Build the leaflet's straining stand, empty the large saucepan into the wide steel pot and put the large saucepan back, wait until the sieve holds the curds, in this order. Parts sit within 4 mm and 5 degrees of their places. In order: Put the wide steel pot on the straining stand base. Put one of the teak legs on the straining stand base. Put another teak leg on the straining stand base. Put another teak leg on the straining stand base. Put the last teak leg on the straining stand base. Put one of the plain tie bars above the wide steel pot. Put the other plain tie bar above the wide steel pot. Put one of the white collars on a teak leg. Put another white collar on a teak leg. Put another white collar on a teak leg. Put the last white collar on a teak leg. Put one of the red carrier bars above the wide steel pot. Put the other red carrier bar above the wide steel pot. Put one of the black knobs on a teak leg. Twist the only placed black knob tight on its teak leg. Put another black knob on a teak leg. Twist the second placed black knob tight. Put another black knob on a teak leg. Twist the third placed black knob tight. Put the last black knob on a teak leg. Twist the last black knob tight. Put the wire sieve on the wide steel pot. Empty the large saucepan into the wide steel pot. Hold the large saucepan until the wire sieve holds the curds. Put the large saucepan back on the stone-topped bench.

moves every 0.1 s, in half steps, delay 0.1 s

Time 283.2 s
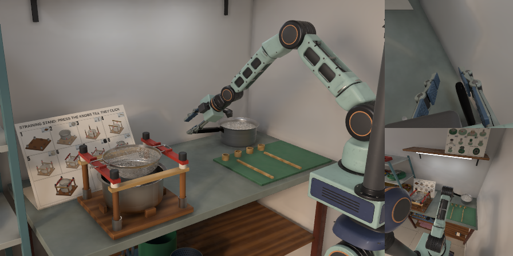C518 R500633679443561556483425564049e583529593

R549508555534514512500
R552506552535514511500e469536505
R557504548534514508500
R557504542534516508500
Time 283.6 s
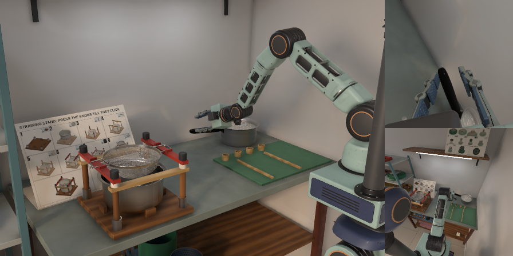C518 R511635690446540574495411544049e575535593

R557502537535516506500
R559500534534514503500
R557498528531514504500
R550496520528512503500
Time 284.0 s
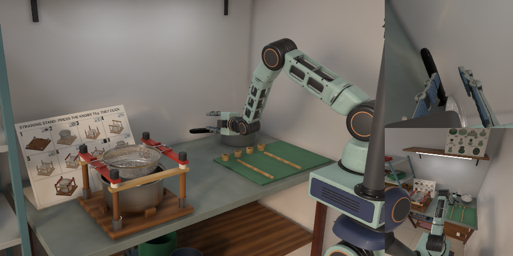C518 R524635698453518586502402521049e570545595

R536496513521510502500
R525496508515506501500
R512500504
hold
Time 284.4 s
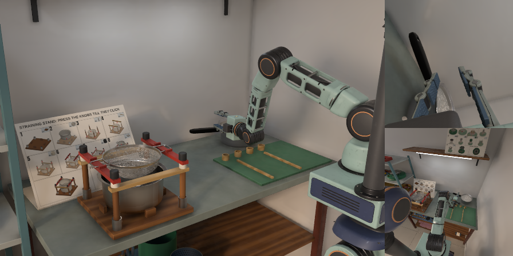C518 R531635700458505591503400507049e568552597

hold
hold
R499514502
R499528502
R498546504
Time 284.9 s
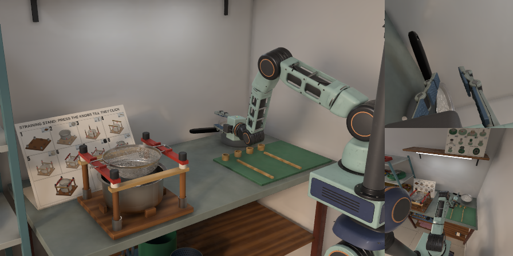C518 R531636701458505591503400507049e568554598

R497554505
R497554510
R495544515500502500500
R488526523e506532514
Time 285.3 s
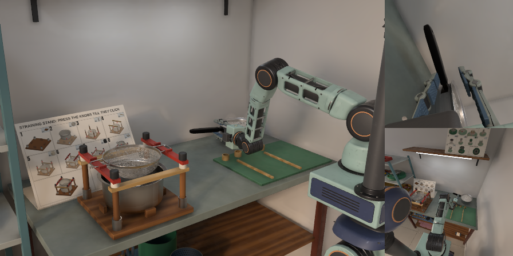C518 R531646702458505591503400507049e566564600

R483512530498500499500e507522512
R485504535e506518510
R484504532
R488504525
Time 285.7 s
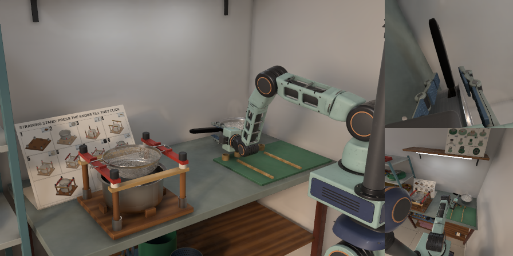C518 R528650708459505591503400507049e567570603

R492504516
R496502509
hold
hold
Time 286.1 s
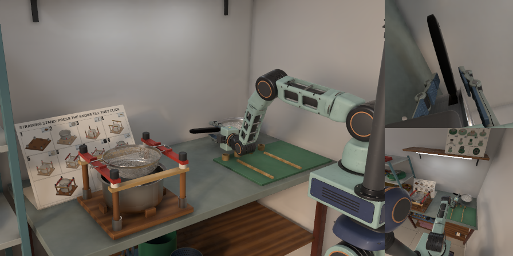C518 R526651712459505591503400508049e568573604

R501500498500500500460
R500500500500500500460
R500500500500500500460
R500500500500500500461
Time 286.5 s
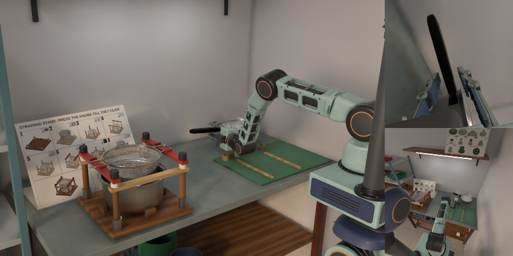C518 R526651712459506591503400508039e568573604

hold
hold
hold
hold
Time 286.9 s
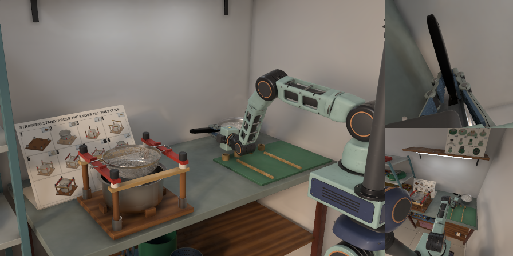C518 R526651712459505591504400507019e568573604

hold
hold
R500500500501500494500
R500498500505500489500
R500496500510498480500
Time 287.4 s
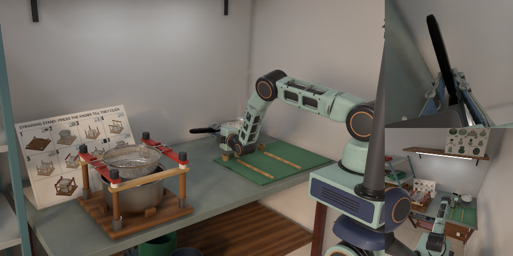C518 R526651712459505591504400507019e568573604

R500492500512498470500
R500490500516498468500
R500486500517498466500
R500484500518498464500
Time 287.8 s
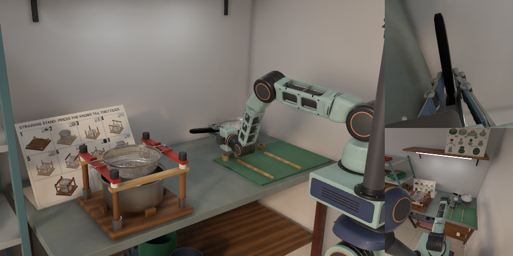C518 R526651712459504591492400500022e566574602

R502480501519498465500
R501478503521498466500
R501478503519498467500
R498478499518498469500
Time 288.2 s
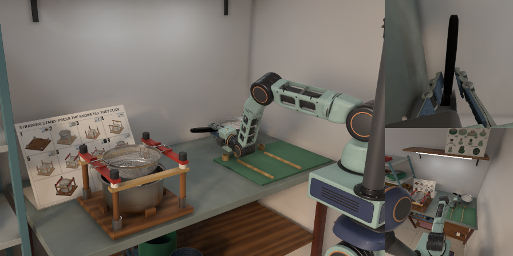C518 R526650712459502591474404491029e563575599

R501478498519498471500
R499482497518498473500
R498482499515500474500
R501478498513500478500
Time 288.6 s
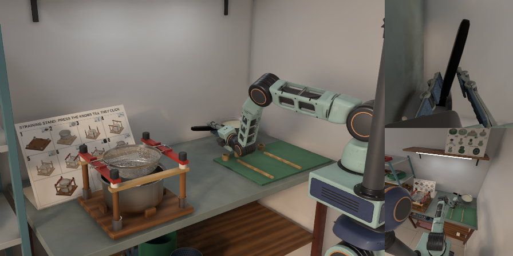C518 R526649713459501591462409484035e561576598

R501474498512498479500
R501470498
R501464498
R502462496
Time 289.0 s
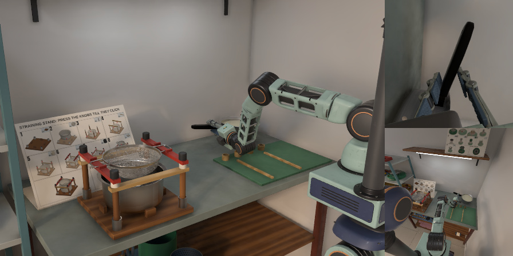C518 R526647713458502591459410483038e561574597

R502456496516500477500
R499462497
R499466497516500477500
hold
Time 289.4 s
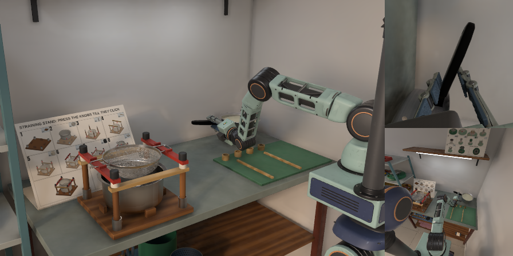C518 R526642713459501591457412481039e560570596

hold
hold
hold
R502484496512500479500
